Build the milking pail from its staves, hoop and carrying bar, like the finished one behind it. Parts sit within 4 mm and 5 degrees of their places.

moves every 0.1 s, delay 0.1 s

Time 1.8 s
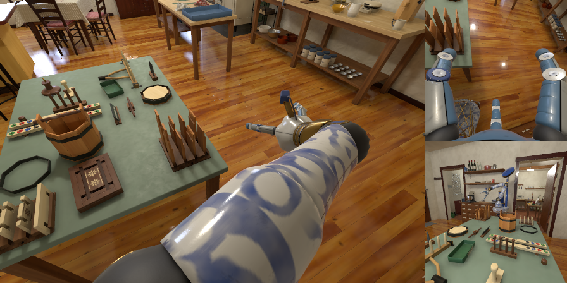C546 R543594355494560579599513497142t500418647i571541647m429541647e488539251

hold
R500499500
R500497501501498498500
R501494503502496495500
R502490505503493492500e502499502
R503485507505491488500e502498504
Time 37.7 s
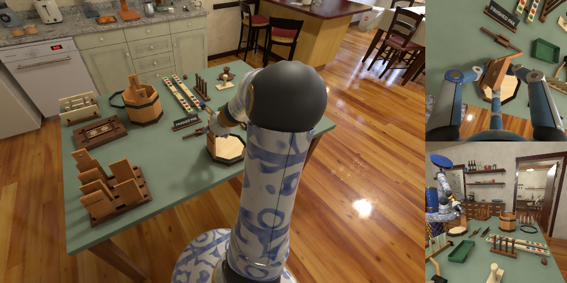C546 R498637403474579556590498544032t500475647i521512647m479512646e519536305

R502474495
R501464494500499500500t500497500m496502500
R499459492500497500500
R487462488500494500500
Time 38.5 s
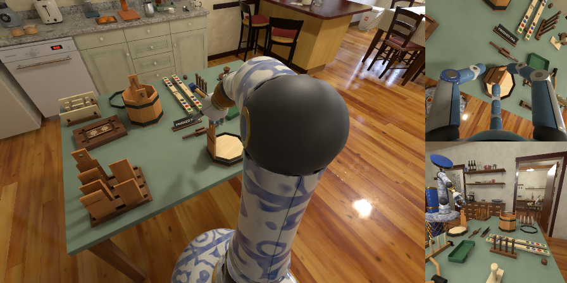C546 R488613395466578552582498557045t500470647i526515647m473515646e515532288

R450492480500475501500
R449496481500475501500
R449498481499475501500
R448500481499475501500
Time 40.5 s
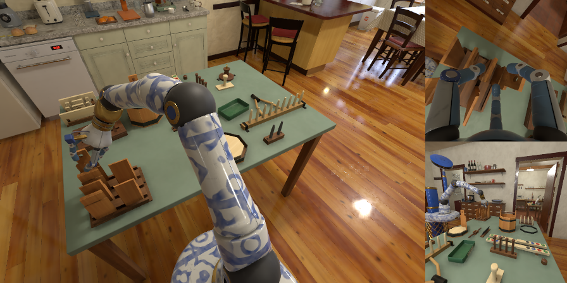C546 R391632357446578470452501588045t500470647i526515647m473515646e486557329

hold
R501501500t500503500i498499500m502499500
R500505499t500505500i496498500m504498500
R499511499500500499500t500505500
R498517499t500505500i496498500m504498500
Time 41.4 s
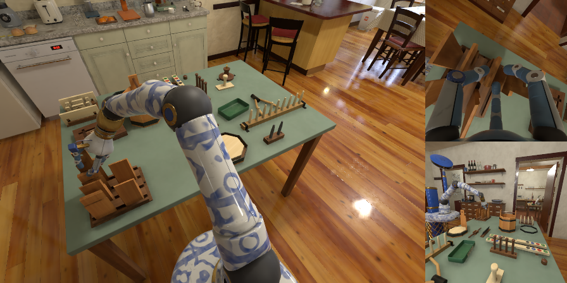C546 R390642357446579470452501588028t500479647i520511647m480512646e484561332

R499509499t500505500i495498500m504498500
R499504499t500505500i495498500m504498500
R500501500t500505500i495497500m504498500
Rt500505500i496497500m504498500
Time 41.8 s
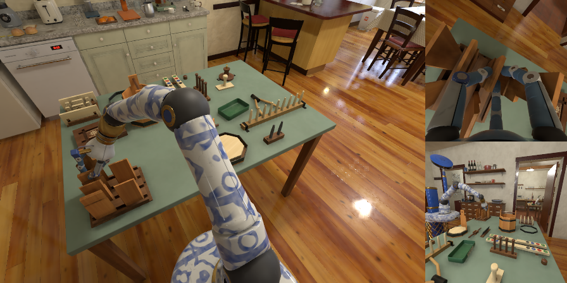C546 R389645356446579470452501588017t500485647i515509647m484509646e483562332

Rt500501500i495497500m504497500
Ri500500499m504497500
Rt500500499m505497500
Rm505496499
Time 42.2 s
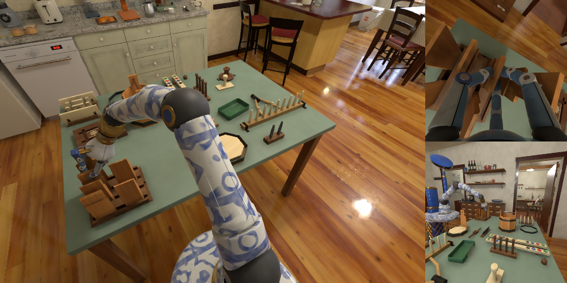C546 R389645356446579470452501588013t500486648i512508647m488508647e483562332

Ri501500500m505496499
Rt500507497i494496497m507495496
Rt500519490i480488487m519488486
R500498500t500529481i470482475m529481473
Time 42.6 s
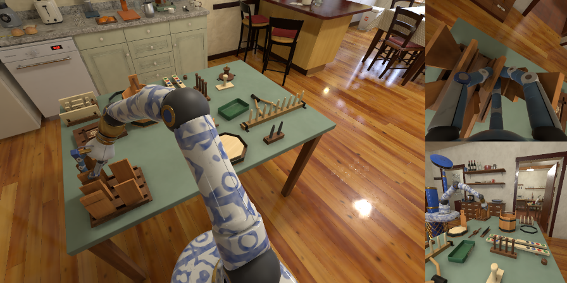C546 R389645356446579470452501588008t500486647i510507645m493506646e483562332

R500491500t500530479i472481475m528480472
R500481500i473482475m527480473
R500470500t500529480m529480471
R500462500t500528481
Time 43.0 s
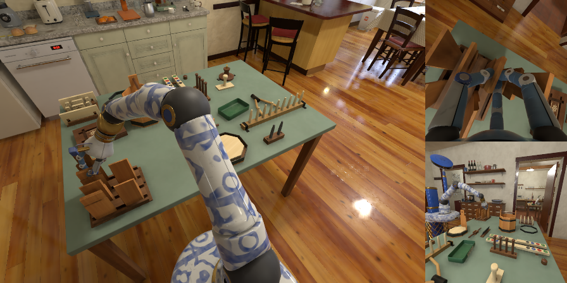C546 R389640356446579470452501588002t500488646i506506643m496506644e484559330

R500454500500502500500
R500448500500503500500
R502445500500504500500
R505445501500505500500
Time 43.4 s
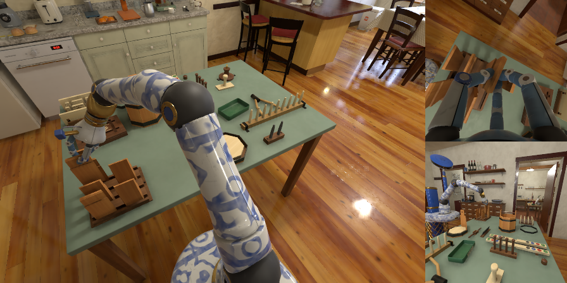C546 R389620356445579472455500589002t500488646i506506643m496506644e486552324

R513448503500507500500
R523453505500508500500
R534460508500508500500
R541467511500509500500
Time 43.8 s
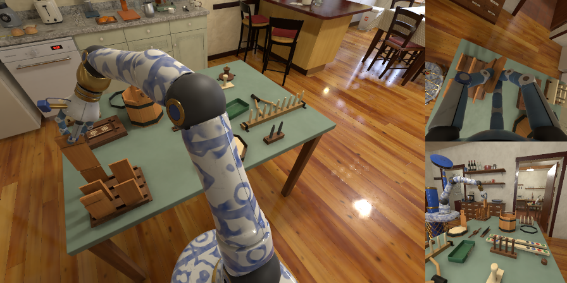C546 R397598358443579479465500594002t500488646i506506643m496506644e494544315

R547475512499509500500
R550482513499509500500
R552488514500509500500
R553492514500509500500
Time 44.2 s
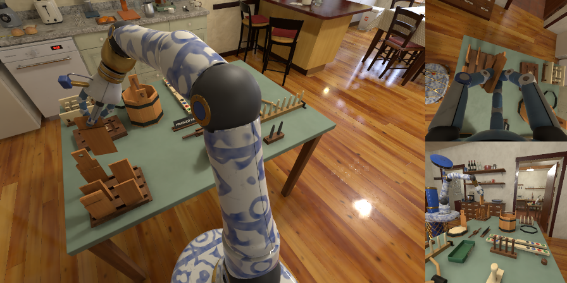C546 R414589363440579485476500597002t500488646i506506643m496506644e502539308

R553496513500509500500
R554499514500509499500
R553502514500509499500
R553504514499509499500
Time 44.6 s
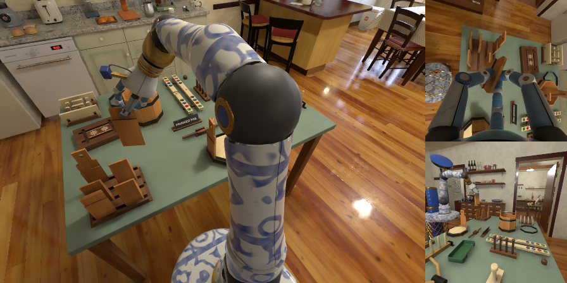C546 R440587369438578495492500600002t500488646i506506643m496506644e511534297

R553506514499509499500
R553508514500509499500
R553510513500509499500
R552512513500509500500
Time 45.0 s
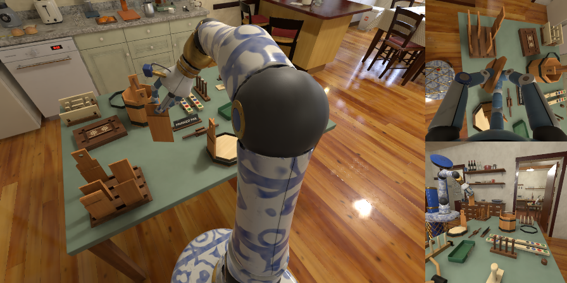C546 R463590375438579503505500600002t500488646i506506643m496506644e515533293

R551515513500509500500
R551517513500509499500
R549520513500509499500
R548523513500509499500
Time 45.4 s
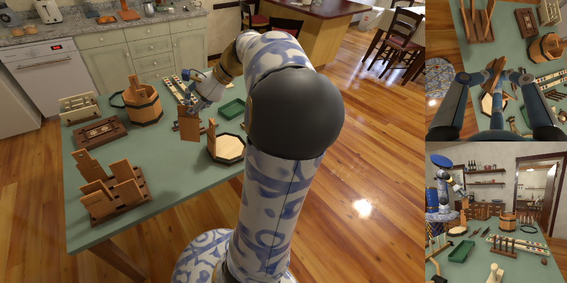C546 R485596381439578512519500598002t500488646i506506643m496506644e518533295

R546527512500508499500
R541531510500507499500
R530538508500506499500
R518543506500504499500
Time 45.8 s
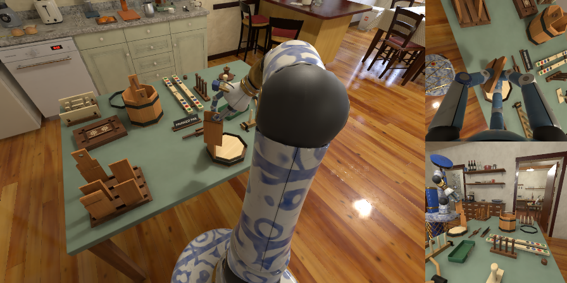C546 R503609386441579518530500596002t500488646i506506643m496506644e522535301

R509548505500503499500
R505550506e511509522
R502543506500501500500
R501533504
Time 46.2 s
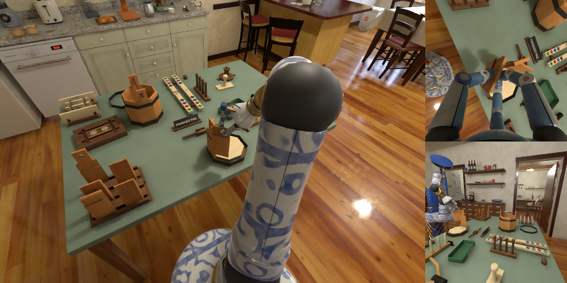C546 R507630389442579520533500594002t500488646i506506643m496506644e526539310

R501518501
R501505500
hold
hold
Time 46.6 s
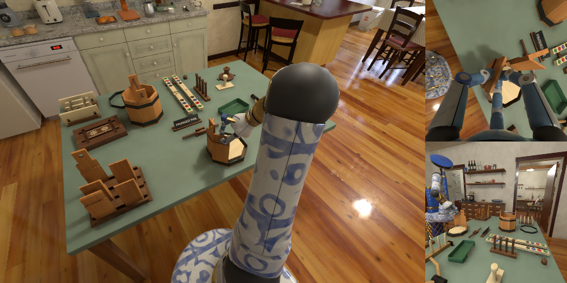C546 R508637390442579520533500594002t500488646i506506643m496506644e527540313

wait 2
R500500501
R501501503
R502502505500500499500
R503502505499499499500
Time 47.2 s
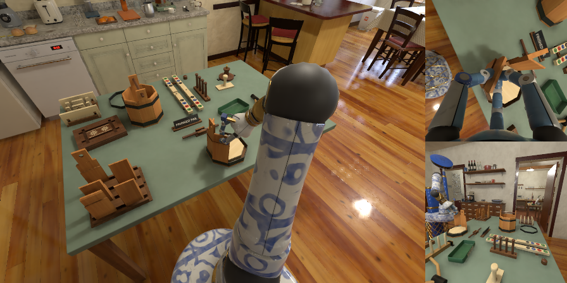C546 R508637390442579520533500594002t500488646i506506643m496506644e527540313

R502501505
R502501505500500500500
R502500505
R502500505
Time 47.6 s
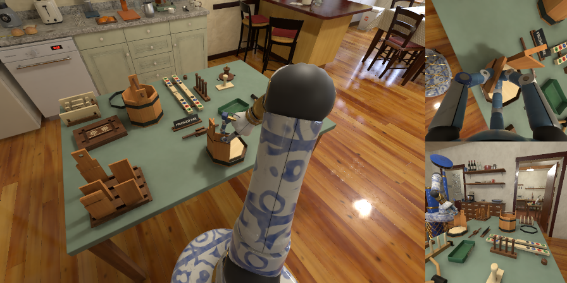C546 R509638392442580519532501595002t500488646i506506643m496506644e528542316

R501501504
R501502502
R500504500
R500505500
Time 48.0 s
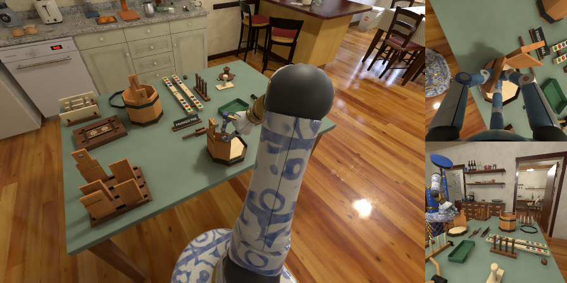C546 R509638394443580519533501595002t500488646i506506643m496506644e528543317

R500506500
R500505500
R500505499
R500505499
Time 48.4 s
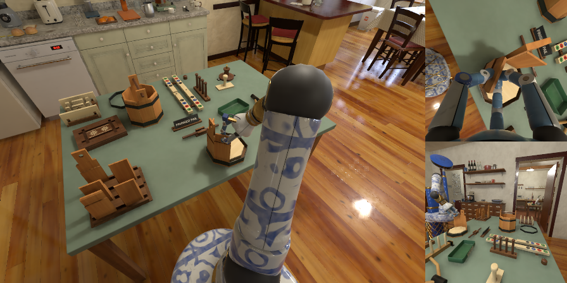C546 R509641394442579519533501595002t500488646i506506643m496506644e529543318

R500506500
R500506500
R500505500
R500505500
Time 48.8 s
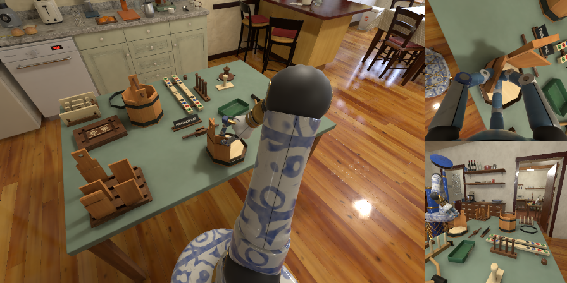C546 R509643394442579519533501595002t500488646i506506643m496506644e529544319

R500506500
R500505500
R500503500
hold
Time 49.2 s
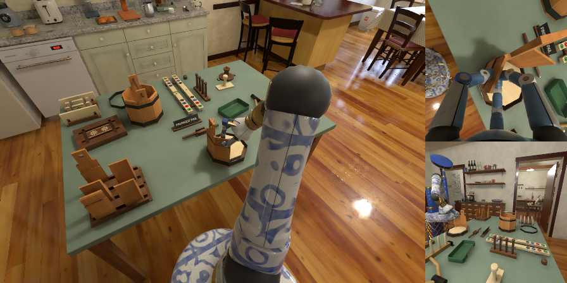C546 R509645394442579519533501595002t500488646i506506643m496506644e530545320

hold
R500501500t500517491i484489488m517488486
Rt500502499i498499499m502499499
Rt500499500i501500500m499500500
Rt500499500i501500500m499500500
Rt500499499i501500499m499500499
Rt500498499i501501499m498501499
Rt500492499i508504501m490504500
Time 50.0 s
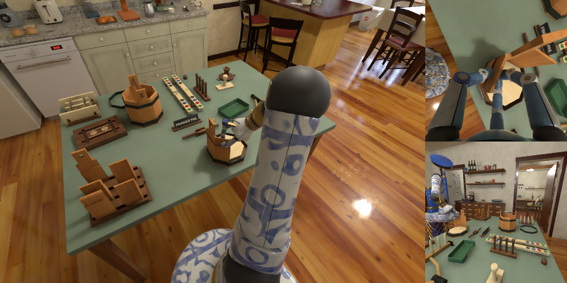C546 R509646394442579519533501595008t500485646i508508643m494508645e530545320

R500499500t500488500i511504502m487505501
Rt500492501i510503503m488504502
Rt500498501m494501502
R502491499t500496501i507503502m493503501
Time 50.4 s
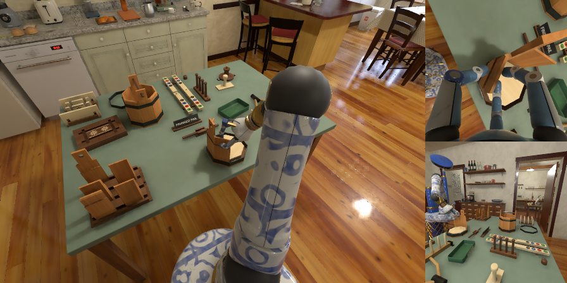C546 R509646394442580519533501595028t500475646i517511645m483512645e530545320

R504477499t500494501i508504501m493503501
R505466497t500495500m494503500
R505460497500499500500
R497460493500497501500
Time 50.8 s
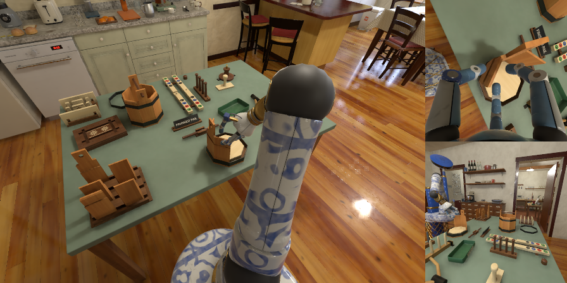C546 R511635393443580519533500595043t500470647i526515647m475515647e528541314

R484465487500496501500
R470472482500494502500
R461478478500492503500
R457483477501490503500
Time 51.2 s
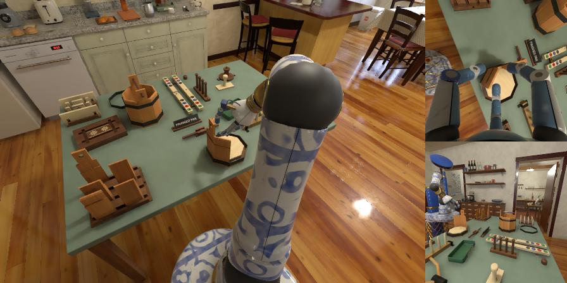C546 R502621387440578516526501597045t500470647i526515647m474515647e523536304

R455487476501488503500
R454491476500488503500
R454493476500488504500
R454495476500488504500
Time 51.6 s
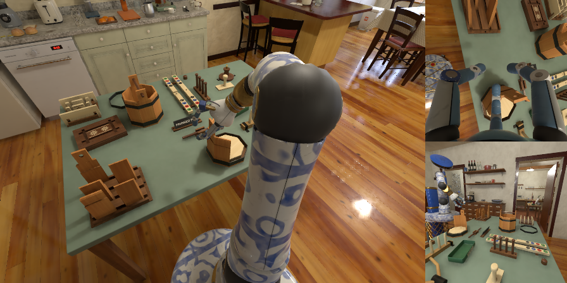C546 R483616376435576506510500600045t500470647i527515647m474515647e519534298

R453496476500488503500
R453498476500488503500
R453500476499488504500
R453501476499489504500
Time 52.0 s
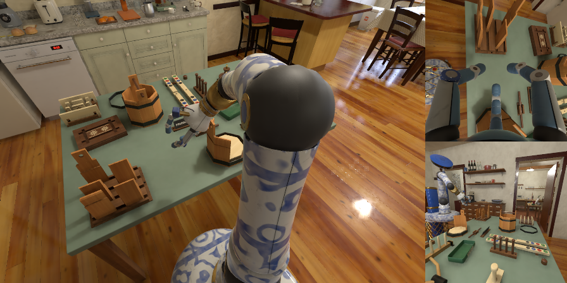C546 R462614366432573495492500600045t500470647i527515647m474515647e515534297

R453502476499489503500
R453503476499488503500
R453505477499488504500
R453507477499488504500
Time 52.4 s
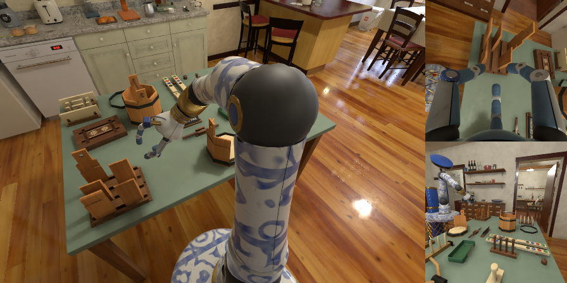C546 R442616355431570481475501597045t500470647i527515647m474515647e511535301

R453508477500489504500
R454511477499489503500
R455513477499490503500
R456518478499492502500
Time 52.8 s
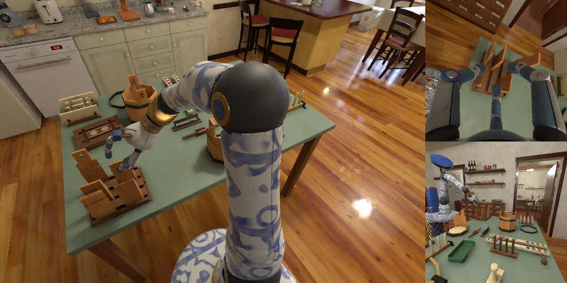C546 R421620345432566469459501591045t500470647i527515647m474515647e505538309

R458523479500495502500
R467526484500497501500
R480526490500499501500
R491520496e496509514
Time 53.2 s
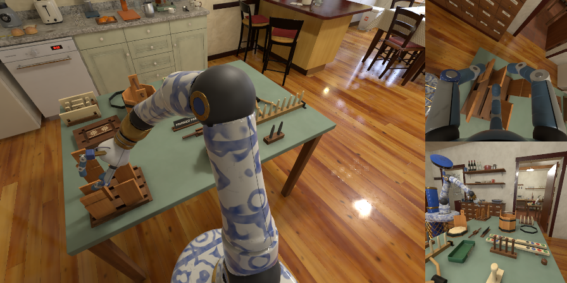C546 R406630337433565463452501588045t500470647i527515647m474515647e498544317

R497509499
hold
R501499500500500500500
R501500500
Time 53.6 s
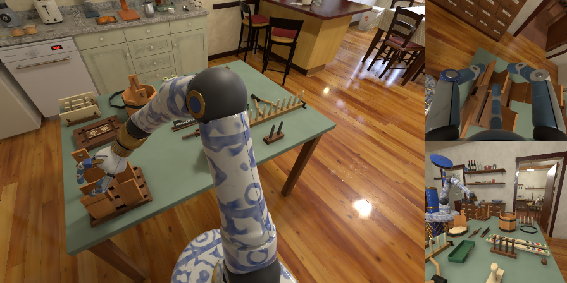C546 R404633336433564463452500588045t500470647i527515647m474515647e498545319

Rt500501500i499499500
R499503500t500505500i495497500m504497500
R498508499
R497514498t500505500i495497500m504498500
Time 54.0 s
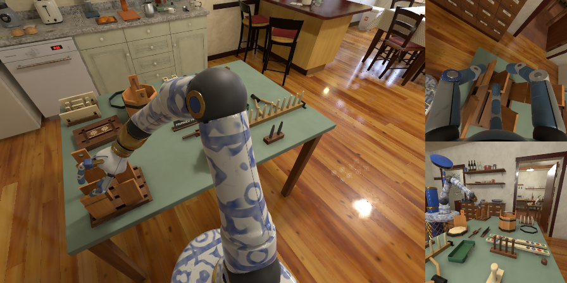C546 R404635336433564463452500588038t500474647i523513647m476513647e498546320

R496519498t500505500i495497500m504498500
R496520498t500505500i495497500m504498500
R496519497t500505500i495497500m504498500
R497515497t500505500i495497500m504498500
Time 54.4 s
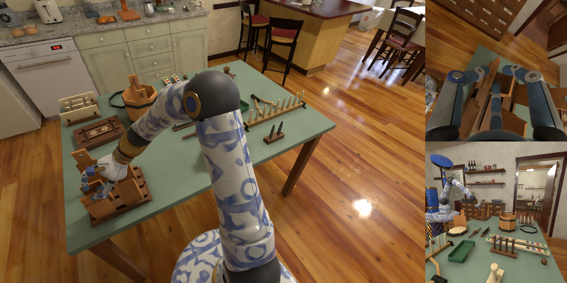C546 R402642335433564463452500588028t500479647i518511647m480511647e496549324

R498511499500500499500t500505500i495497500m504498500
R499506500t500505500i495497500m504497500
R499502500500500500500t500505500i495497500m504497500
Rt500505500i495497500m504497500
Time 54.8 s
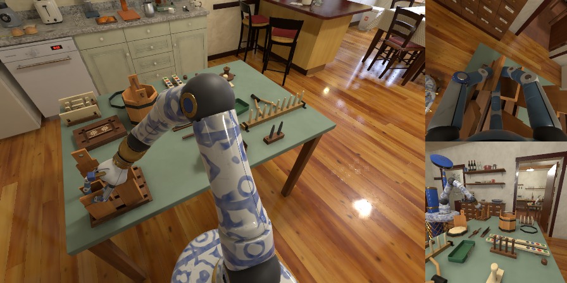C546 R401646334433564463452501588015t500485647i512507647m485508647e494551327

Rt500500499i499499499m505498500
Rt500499500m505497500
Rt500499499m505497499
Rm505496500
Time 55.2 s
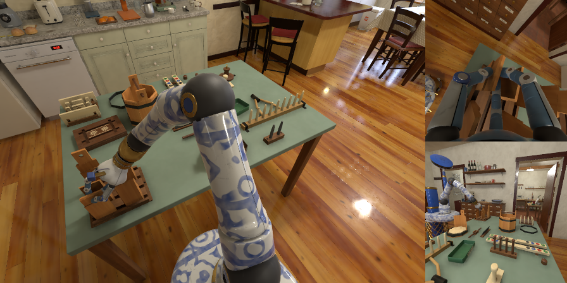C546 R401646334433564463452501588011t500484647i511507647m490507647e494551327

Rt500502499i499499500m502499499
Rt500514493i485491491m515491490
Rt500525486i473484479m526484478
Rt500530480i469481471m530480470
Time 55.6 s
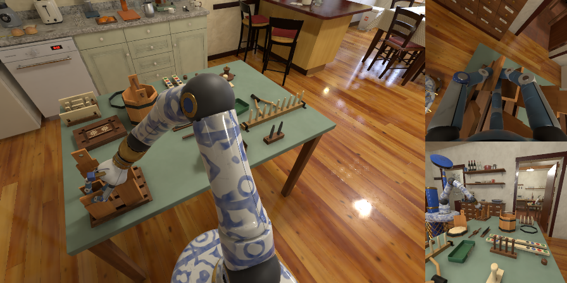C546 R401646334433564463452501588003t500487646i506505644m495505645e494551327

R500494500i472482474m528480473
R500486500i471482473m529481471
R501478500t500527482
R500471500
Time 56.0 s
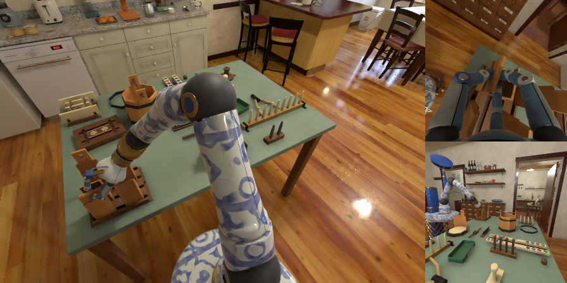C546 R401643334433564463452501588002t500488645i505505644m496505645e495550325

R500463500
R500455500
R500450500
R500449500
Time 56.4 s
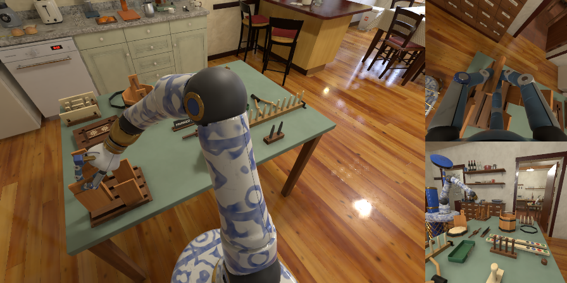C546 R401623335433565463452500588002t500488645i505505644m496505644e498542314

R506454500
R515461500
R527470501499501501500
R538479501
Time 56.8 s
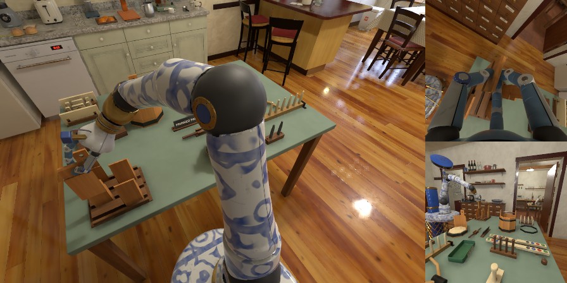C546 R408606334433564463453501588002t500488645i505505644m496505644e504537304

R546489502
R549497502
R544503502
R534505501
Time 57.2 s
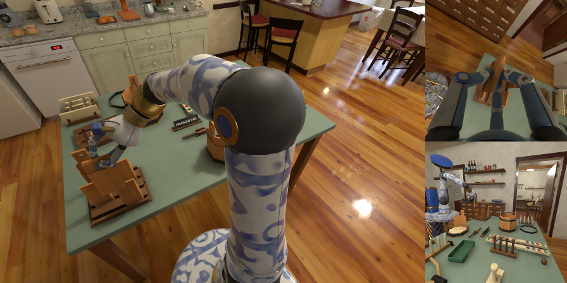C546 R427603335432564464453500588002t500488645i505505644m496505644e510533294

R521505501500500499500
R509503500
hold
hold
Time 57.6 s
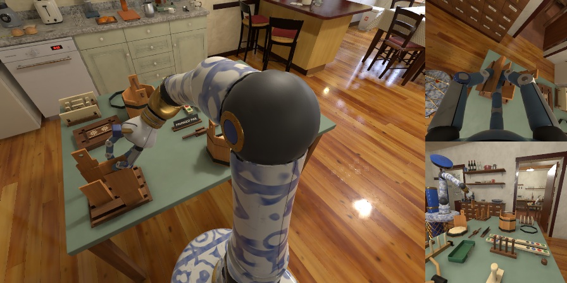C546 R432605335432564464453501588002t500488645i505505644m496505644e511533292

hold
B500497500
B500490500
B501479500
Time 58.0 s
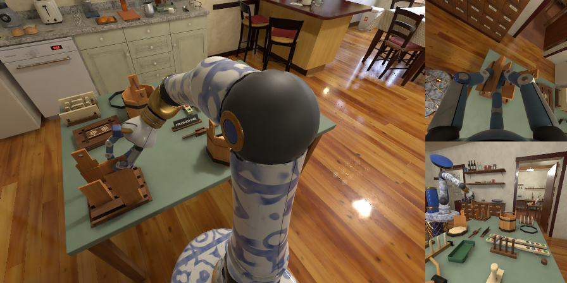C546 R433605335433564464453501588002t500488645i505505644m496505644e511533292

B501468500
B501459500
B501453500
B502448499
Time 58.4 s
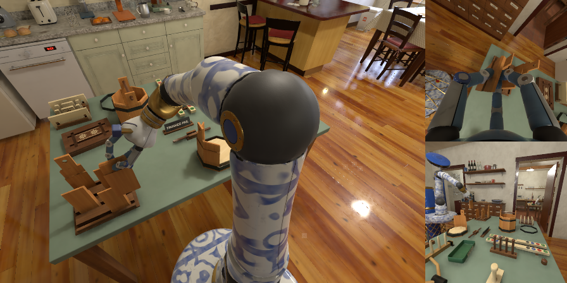C546 R432605335433564464453501588002t500488645i505505644m496505644e511533292

B502445499
B501444500
B501445500
B501449500
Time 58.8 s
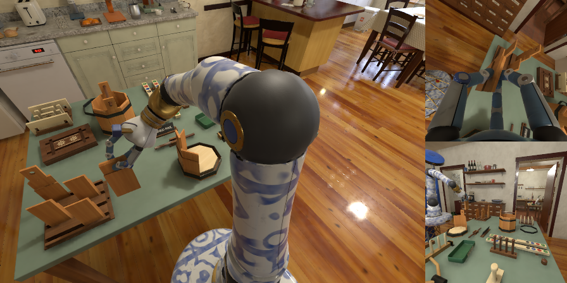C546 R432605335433564464453501588002t500488645i505505644m496505644e508533291

B502455500
B501463500
B501472499
B500482499
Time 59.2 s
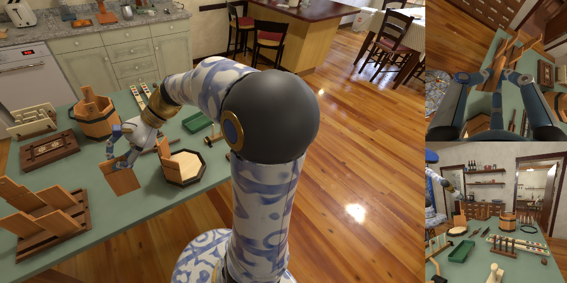C546 R432605335432564464453501588002t500488645i505505644m496505644e510533292

hold
hold
hold
hold
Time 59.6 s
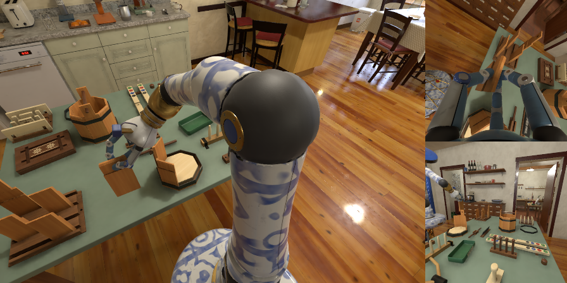C546 R432605335433564464453501588002t500488645i505505644m496505644e511533292

hold
R511500506
R524501514
R535502521
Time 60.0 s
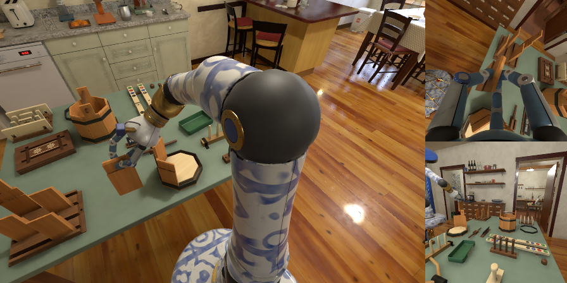C546 R437605338433564464453501588002t500488645i505505644m496505644e511533293

R541504524500501500500
R543505525
R544506525
R544508526
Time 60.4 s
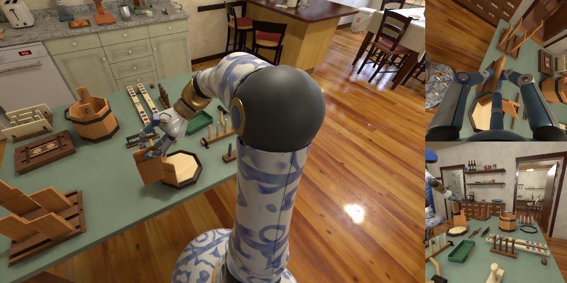C546 R455607349432564465454500589002t500488645i505505644m496505644e514534298

R542511525500501500500
R538515523
R533519519
R521525513500501499500
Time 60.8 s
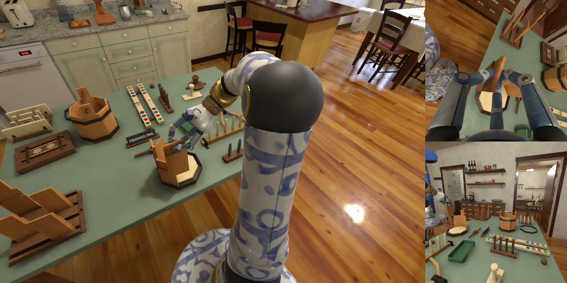C546 R472613358431564465455500589002t500488645i505505644m496505644e519537307

R508531508
R500539505
R498544505
R498539505
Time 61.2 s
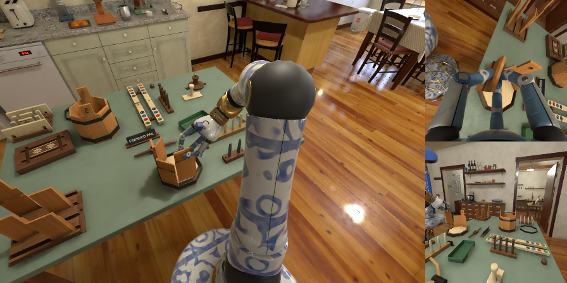C546 R474629361432564466456501590002t500488645i505505644m496505644e520542317

R498529504
R499516502
R499505500
hold
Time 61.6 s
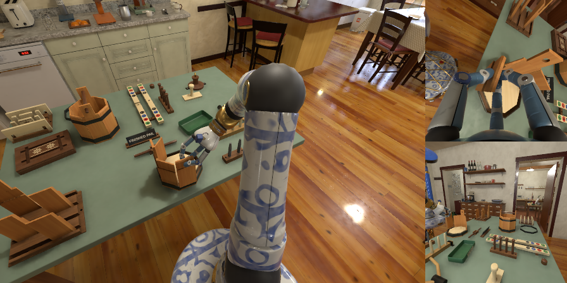C546 R473638362432564466456501590002t500488645i505505644m496505644e521545322

hold
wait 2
R500500501
R498501503
R497501504
